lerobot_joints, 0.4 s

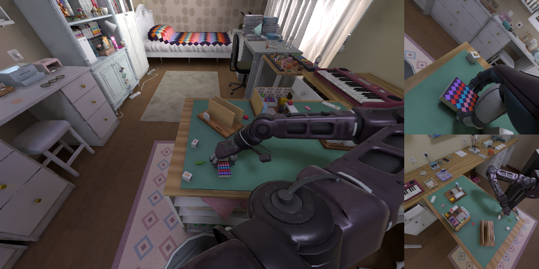R joints 60 110 -79 140 106 -39 -36, 272 -273 40, -1 0 -100, 59 81 0, 38, tips 13 13 105, 20 64 105, 5 64 105, -8 33 49, -18 33 44. Torso joints 535. Base. Head -38 46. Camera 113 -53 472, 55 -43 -72, -62 -79 0
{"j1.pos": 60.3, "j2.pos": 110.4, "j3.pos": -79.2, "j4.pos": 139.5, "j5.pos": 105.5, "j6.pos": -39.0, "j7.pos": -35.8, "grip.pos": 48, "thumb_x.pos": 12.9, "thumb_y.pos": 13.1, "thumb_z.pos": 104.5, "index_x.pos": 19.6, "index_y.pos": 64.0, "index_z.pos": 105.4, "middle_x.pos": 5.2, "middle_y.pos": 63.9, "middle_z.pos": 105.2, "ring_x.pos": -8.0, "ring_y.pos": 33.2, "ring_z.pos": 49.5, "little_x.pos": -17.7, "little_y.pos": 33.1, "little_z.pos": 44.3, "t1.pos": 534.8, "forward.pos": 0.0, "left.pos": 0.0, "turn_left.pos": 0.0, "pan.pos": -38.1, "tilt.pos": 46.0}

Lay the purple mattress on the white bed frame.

{"j1.pos": 62.4, "j2.pos": 119.7, "j3.pos": -75.2, "j4.pos": 141.0, "j5.pos": 109.5, "j6.pos": -40.0, "j7.pos": -29.4, "grip.pos": 29, "thumb_x.pos": 13.6, "thumb_y.pos": 26.6, "thumb_z.pos": 102.5, "index_x.pos": 19.0, "index_y.pos": 57.2, "index_z.pos": 104.5, "middle_x.pos": 4.7, "middle_y.pos": 57.7, "middle_z.pos": 104.1, "ring_x.pos": -8.1, "ring_y.pos": 33.8, "ring_z.pos": 48.4, "little_x.pos": -17.7, "little_y.pos": 34.1, "little_z.pos": 43.5, "t1.pos": 534.8, "forward.pos": 0.0, "left.pos": -0.1, "turn_left.pos": 0.0, "pan.pos": -38.1, "tilt.pos": 46.0}
